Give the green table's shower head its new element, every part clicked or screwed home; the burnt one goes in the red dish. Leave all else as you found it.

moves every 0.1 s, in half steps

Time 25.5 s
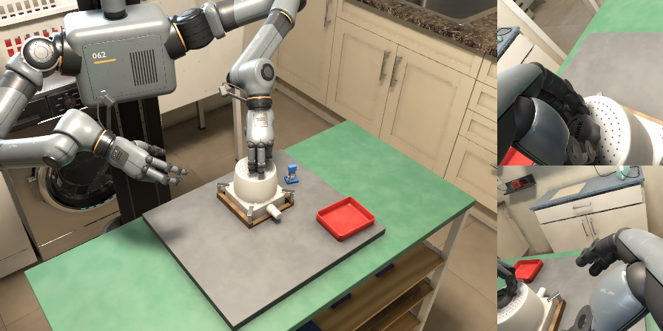C539 R457681477570557542551500414088t517495624i528599625m506599625r487540567e333687505 L507697500499600500483500599029t516474623i526429625m506427625r487458557e534629608

L503500500500406500500
L503500500500402500500
L503500500500402500500
L503500500500402500500
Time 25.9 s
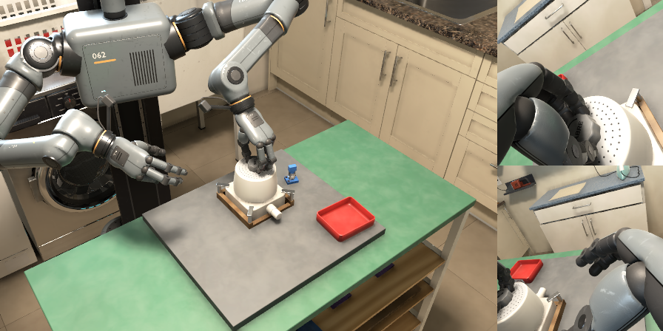C539 R457681477570557542551500414088t517495624i528599625m506599625r487540567e333687505 L507697499499600499424500565029t516474623i526429625m506427625r486458556e533626594

R499500502 L502500501502402501500e474480400
L502500501502406501500
L502500501501414498500
L500500503501430498500t511449470r500499500e473492440
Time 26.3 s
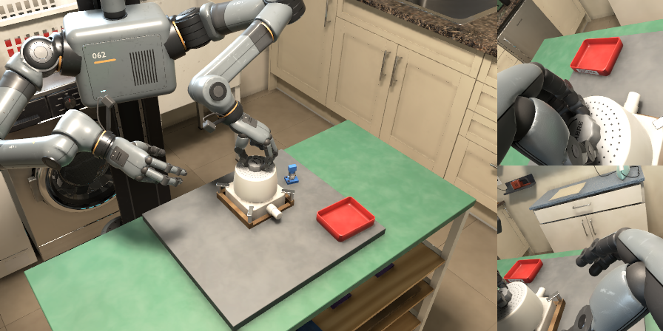C539 R457681477570557542551500414088t517495624i528599625m506599625r487540567e333687505 L508697499500600499400500501029t516474623i526429625m506428625r486458556e528623575

L500500503500452500500
L500500503500474500500
L499500502500490500500
hold
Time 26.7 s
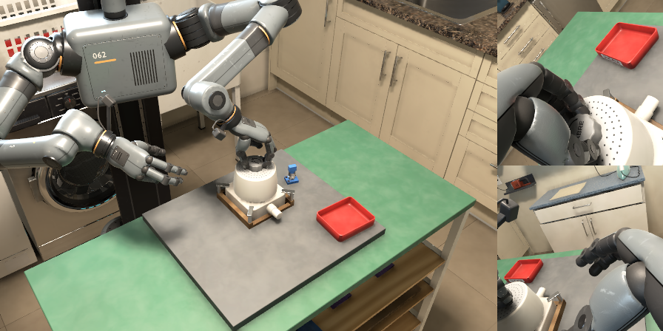C539 R457681477570557542551500414088t517495624i528599625m506599625r487540567e333687505 L508697499500600500403500477029t519474624i526429625m506429624r486457556e525622570

hold
L499498502t505459481i498525492m500522491
Lt501485496i499509498m500508498
L499498502500500500500t500501500i500499500m500499500
L500498500500502500500t500501500i500499500m500499500
L499496502500510500500t500501500i500499500m500498500
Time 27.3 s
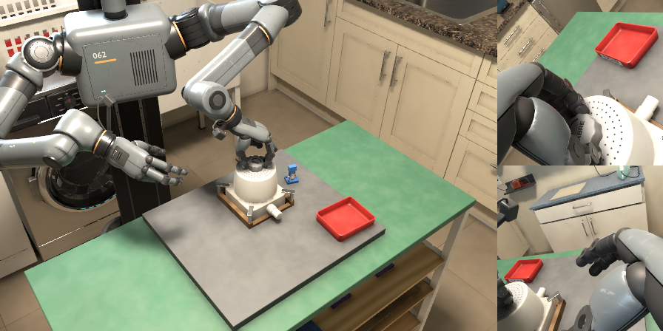C539 R457681477570557542551500414088t517495624i528599625m506599625r487540567e333687505 L508697499500600500402500479034t519477624i526427625m506426625r486457556e525622570

L499492502500522500500t500501500i500499500m500498500
L499492502500544500500t500506499i500496499m500495499r500501502
L499494504498564499500t499513499i501490499m500490499r500501505
L501498506498584499500t498511500i501489500m500490500r500501505e527506578
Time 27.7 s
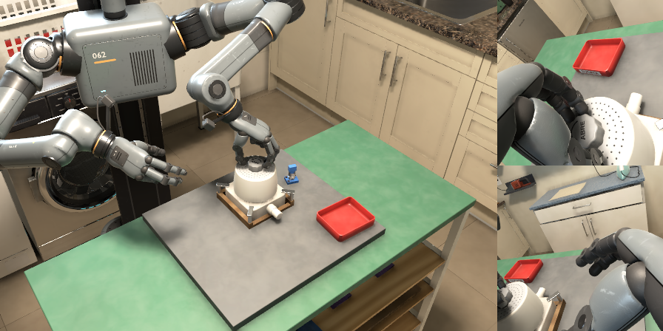C539 R457681477570557542551500414088t517495624i528599625m506599625r487540567e333687505 L507696499500600500401500516048t519485623i527420624m506419624r487458559e528623577

L502500507500600500500t498507500i501494500m500495500r500501505
L501500506500606500500t499501500i500501500m500501500r500501505
R502498501 L503498505498608499500m500503500r500501504
L503498502498610499500m500503500r500501504
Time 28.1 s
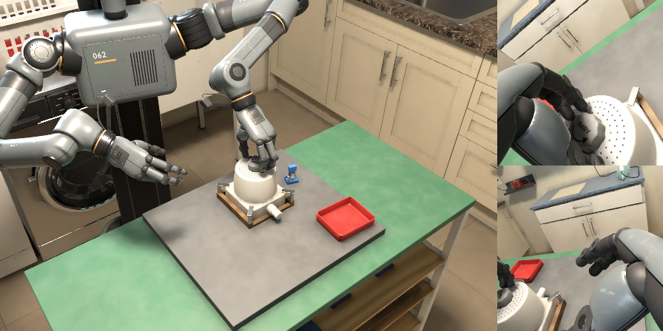C539 R457681477570557542551500414088t517495624i528599625m506599625r487540567e333688505 L508696500500600501442500581053t517488623i527418625m506418624r487459565e533627598

R500500500 L502500501500608500500
L503500500499596502500
L504498498499586502500
L504498498499580502500e497490508
